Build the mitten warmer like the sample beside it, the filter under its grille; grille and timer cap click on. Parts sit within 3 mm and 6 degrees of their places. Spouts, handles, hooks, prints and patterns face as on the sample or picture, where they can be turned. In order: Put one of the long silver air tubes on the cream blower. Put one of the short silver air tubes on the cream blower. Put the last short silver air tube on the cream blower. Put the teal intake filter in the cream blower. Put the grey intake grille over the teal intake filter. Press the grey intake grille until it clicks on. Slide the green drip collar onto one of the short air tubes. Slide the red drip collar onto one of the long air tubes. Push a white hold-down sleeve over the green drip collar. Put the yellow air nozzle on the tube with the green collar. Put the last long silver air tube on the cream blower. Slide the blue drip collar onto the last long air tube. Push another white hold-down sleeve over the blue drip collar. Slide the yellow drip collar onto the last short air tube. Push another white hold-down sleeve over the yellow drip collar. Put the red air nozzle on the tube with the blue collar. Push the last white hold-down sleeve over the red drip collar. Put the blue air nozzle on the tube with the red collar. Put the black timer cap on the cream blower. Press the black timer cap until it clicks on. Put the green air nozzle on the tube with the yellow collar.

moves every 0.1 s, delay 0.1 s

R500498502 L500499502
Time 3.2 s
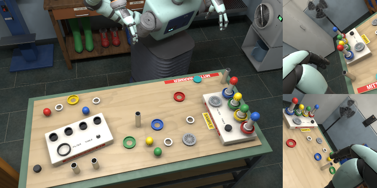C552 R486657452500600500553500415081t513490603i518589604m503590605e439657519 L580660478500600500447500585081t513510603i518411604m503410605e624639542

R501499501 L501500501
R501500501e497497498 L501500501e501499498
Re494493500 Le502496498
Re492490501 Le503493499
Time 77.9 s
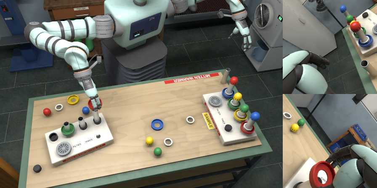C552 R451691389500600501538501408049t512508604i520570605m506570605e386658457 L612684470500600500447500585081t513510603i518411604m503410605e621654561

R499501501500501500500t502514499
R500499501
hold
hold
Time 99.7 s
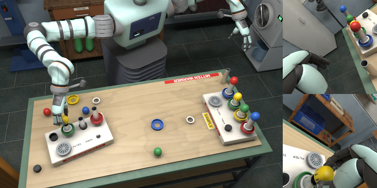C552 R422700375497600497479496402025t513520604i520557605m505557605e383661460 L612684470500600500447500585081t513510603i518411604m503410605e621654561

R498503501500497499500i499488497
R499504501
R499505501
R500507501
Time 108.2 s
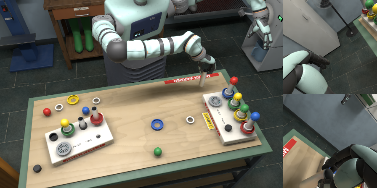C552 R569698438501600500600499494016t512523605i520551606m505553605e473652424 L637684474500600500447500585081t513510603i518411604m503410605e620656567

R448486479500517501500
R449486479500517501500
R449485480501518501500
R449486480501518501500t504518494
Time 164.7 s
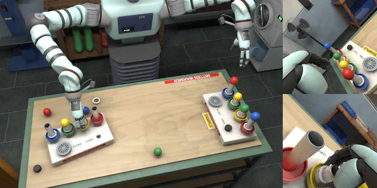C552 R436715382500600501512501401033t511516605i520561605m505562605e389650462 L600674437500600500480500598081t513510603i518411604m503410605e615649529

hold
R499497502t500499500
R499491502
R499485502
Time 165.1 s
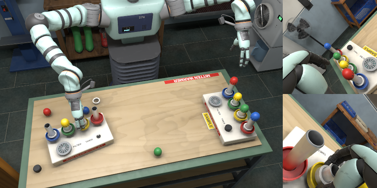C552 R436715382500600501512501401038t511514605i520563605m505564606e389650462 L600674437500600500480500598081t513510603i518411604m503410605e615649529

R499488502t501501500
hold
hold
R500499501t501503500i500498500m500497500
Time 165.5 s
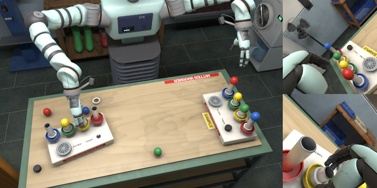C552 R436711382500600501512501401037t512514604i520563605m505565606e388649463 L600674437500600500480500598081t513510603i518411604m503410605e615649529

Rt501505500i500495500m500495500
Rm500494500
Rt500505500i500495500m500494500
Rt500504500i500496500
Rt500502500i500499500m500499500
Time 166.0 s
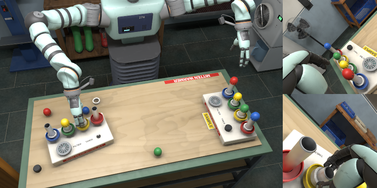C552 R436711382500600501512501401027t513519605i520558605m505559606e388649463 L600674437500600500480500598081t513510603i518411604m503410605e615649529

Rt501509498i499496499m500495498
Rt501516496i499493498m500492497
R500499502t502520493i499489497m500489496
R500503502
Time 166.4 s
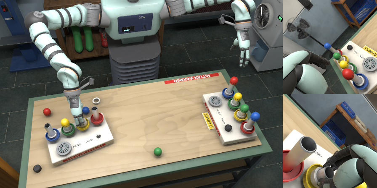C552 R436711382500600501512501401018t513525604i520555605m505555605e388649463 L600674437500600500480500598081t513510603i518411604m503410605e615649529

R500508501t501515495
R500512501t501511497i499493499m500493498
R500514501t500508498i499495499m500494498
R500513501t500501500i499499500m500498500
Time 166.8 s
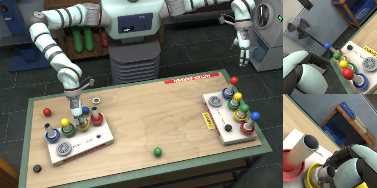C552 R436713382500600500512500401016t513526604i520554605m505555605e389650462 L600674437500600500480500598081t513510603i518411604m503410605e614649529

R499509501t499497500i499501500m500500501
Rt500498501
Ri500501500m500499500
R498506502t500502500i500500501
R498503502t500501499i500500501
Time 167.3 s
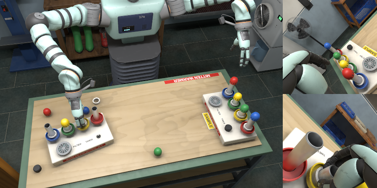C552 R436715382500600499512499401019t513523604i520554604m505554604e389650462 L600674437500600500480500598081t513510603i518411604m503410605e614649529

R498500502t500500499i500501500m500500501
R499500502t500499500m500501500
R499500502t500498500i500502500m500502500
Rt500498500i500502500
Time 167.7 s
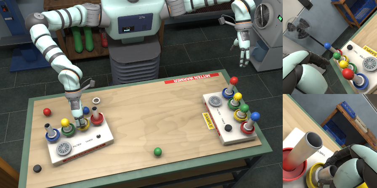C552 R436714382500600500512500401020t513522604i520555604m505555605e389650462 L600674437500600500480500598081t513510603i518411604m503410605e615649529

R499498502t500498500i500503500m500503500
R499490501t500492500i500510500m500510500
R499480501t500497500i500505500m500506500
R496466502500501500500t500493501i500507501m500507501
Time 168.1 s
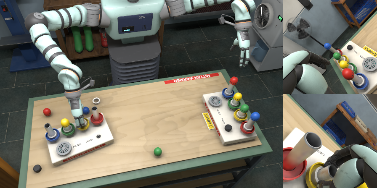C552 R436713382500600501512501401028t512519604i520559604m505560605e388650463 L600674437500600500480500598081t513510603i518411604m503410605e615649529

R492455504500502500500
R483459509500502500500t500496500
R473470513500503500500
R464489517500504500500e480499521
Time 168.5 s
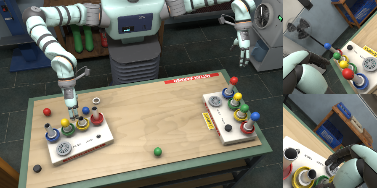C552 R432697384500600500510500400041t512513605i520566605m505566605e385645467 L600674437500600500480500598081t513510603i518411604m503410605e615649529

R457507521501504500500
R455518522501504500500
R456525521500504500500
R458528520500504500500
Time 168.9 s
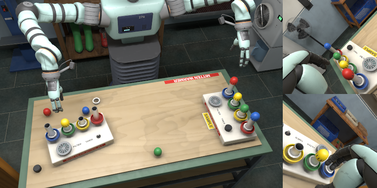C552 R414698392500600501504501400041t512512604i520566605m505566606e374648479 L600674437500600500480500598081t513510603i518411604m503410605e614649529

R460529520501504500500
R462529519501504501500
R466529517500503501500
R477525512500502500500
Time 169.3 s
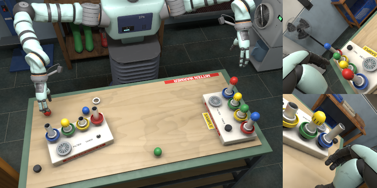C552 R396711400500600501497501400041t512512604i520566605m505566606e365655490 L600674437500600500480500598081t513510603i518411604m503410605e615649529

R489518507
R497508503500501500500
R500501501
hold
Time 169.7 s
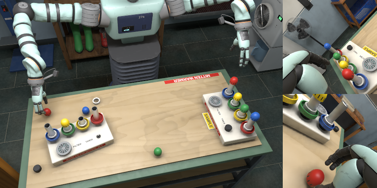C552 R389720404500600501495501400041t512512604i520566605m505566606e363657494 L600674437500600500480500598081t513510603i518411604m503410605e614649529

hold
R501505501
R502513500t500504500i500497500m501497500
R502515500499500500500t500506500i500495500m501495500
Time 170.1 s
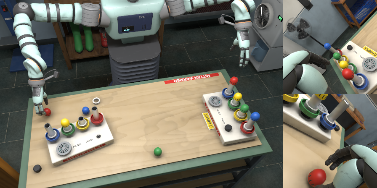C552 R389722404500600501495501400041t512512604i520566605m505566606e363657493 L600674437500600500480500598081t513510603i518411604m503410605e614649529

R501513501i500495500m500495500
R500506502t500504500i500494500m500494500
Rt500504500i500494500m500494500
R500498501i500494500m500494500
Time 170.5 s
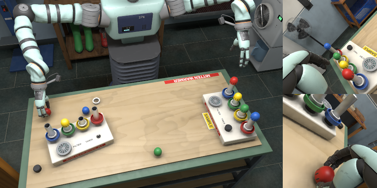C552 R389727403500600500495500400030t512518604i520560606m505560606e364657491 L600674437500600500480500598081t513510603i518411604m503410605e614649529

Rt501500500i500499500m500499500
Rt501508499i499497499m500497499
Rt502515497i499494498m500494497
R500497501t501519495i499492497m499492496
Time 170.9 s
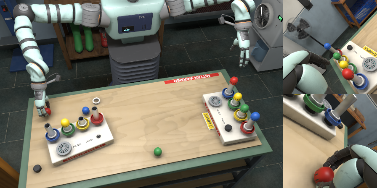C552 R389727403500600500495500400027t513518605i520557606m506558606e364657491 L600674437500600500480500598081t513510603i518411604m503410605e614649529

R501491500i499492498
R503482496t501518495i499491498m500491497
R507471487
R511463479500501501500
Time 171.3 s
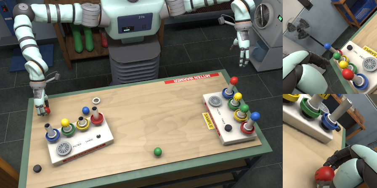C552 R390722402500600500495500400025t512520604i520557605m505558605e364657491 L600674437500600500480500598081t513510603i518411604m503410605e614649529

R514459474e515488477
R515459471e519485474
R515458470500501500500e522485473
R516458470e525486472
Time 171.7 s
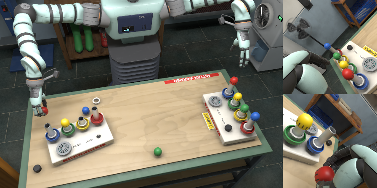C552 R396705389500600501494501400025t512520604i520557605m506558605e370652483 L600674437500600500480500598081t513510603i518411604m503410605e614649529

R516460469499501501500e528487471
R516464468
R515476471499501500500
R513489475
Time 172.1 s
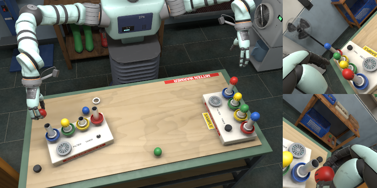C552 R404689375500600501493501400025t512520604i520557605m506558605e382646471 L600674437500600500480500598081t513510603i518411604m503410605e614649529

R508501483
R503510492
R501507499
hold
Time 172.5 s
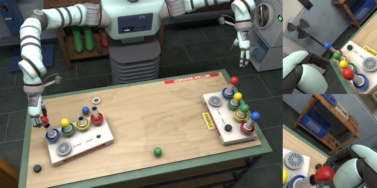C552 R407690368500600501492500400025t512520604i520557605m506558605e389647463 L600674437500600500480500598081t513510603i518411604m503410605e615649529

hold
hold
R500499501
hold
hold
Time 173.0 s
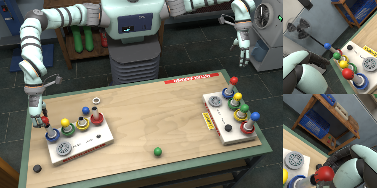C552 R407690368500600500492500400025t512520604i520557605m506558605e389647463 L600674437500600500480500598081t513510603i518411604m503410605e615649529

R499499502
hold
hold
hold
R500500502500502500500t503521494i498489497m499489496
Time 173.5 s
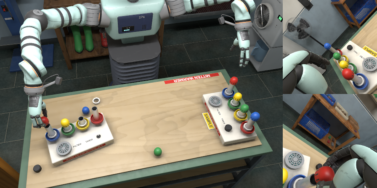C552 R407691368500600500492500400025t512520604i520557605m506558605e389647463 L600674437500600500480500598081t513510603i518411604m503410605e615649529

R501503502500503499500
R501505502500503499500t503522493
R500506502500503500500
R499507501499502500500
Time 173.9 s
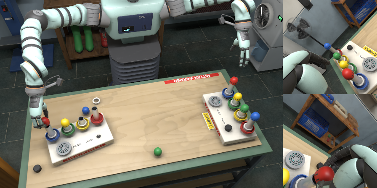C552 R407692368500600500488500401025t513520604i520557605m505558605e389647463 L600674437500600500480500598081t513510603i518411604m503410605e615649529

R500508501t501515496i499492498m500492498
R500509502
R499511502t501517495i499491497m500491497
R499509501t502520494i499489497m500490496
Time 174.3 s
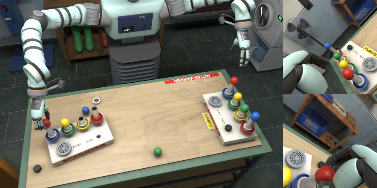C552 R407696368500600499487499401025t513520604i520557605m505558605e388648463 L600674437500600500480500598081t513510603i518411604m503410605e615649529

R499505500501500500500t502522494i498488497m499489496
Ri498489497
R499504501
Rt502517496i499492498m500492498
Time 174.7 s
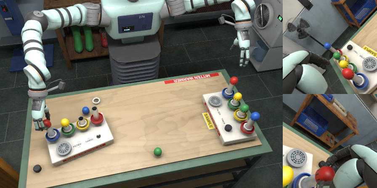C552 R407697368501600499486499401025t512520604i520557605m505558605e388649463 L600674437500600500480500598081t513510603i518411604m503410605e614649529

Rt501506499i500497499m500497499
Rt500499500i500501500m501500500
Rt500499500i500501500m500501500
Rt500498500i500502500m500502500
Rt500498500i500502500m500502500
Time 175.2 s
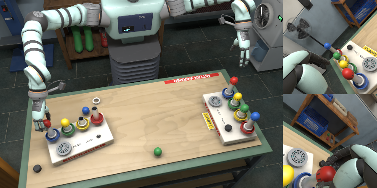C552 R407698368501600500486500401029t512517604i520558605m505559605e388649463 L600674437500600500480500598081t513510603i518411604m503410605e614649529

Ri500503500m500503500
Ri500502500m500502500
R500497501t500498500i500503500m500502500
R500491501t500496500i500505500m500505500
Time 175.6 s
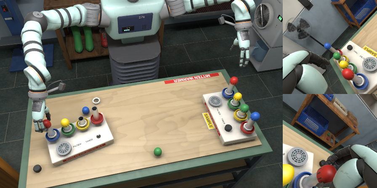C552 R407698368501600500487500401033t512516604i520561605m505562605e388649463 L600674437500600500480500598081t513510603i518411604m503410605e615649529

R500483502
R502472504500499500500e505491501
R505466509500497500500i500502500e503488505
R511473518500495500500t501498500i500502500m500502500e496490509
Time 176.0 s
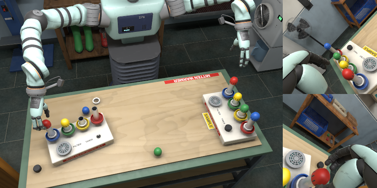C552 R407691369501600500487500401041t512512604i520566605m505566605e388647464 L600674437500600500480500598081t513510603i518411604m503410605e615649529

R516486526500493500500e490493512
R521500532500490500500
R524513537500488500500
R525522538501487500500
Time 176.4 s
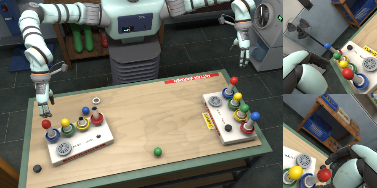C552 R414685379500600499498499400044t513511604i520567605m505568605e383643471 L600674437500600500480500598081t513510603i518411604m503410605e615649529

R525526536501487500500
R524529535501486499500
R523530535501486499500
R522530534501486500500
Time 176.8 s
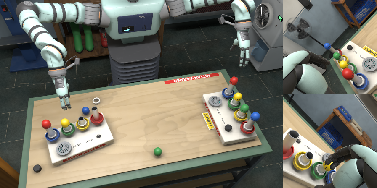C552 R425696395500600499518499402045t513511604i520567605m505568605e376647477 L600674437500600500480500598081t513510603i518411604m503410605e614649529

R522531534501486500500
R523531534501486499500
R522531534501487499500
R521530532501489500500e501503496
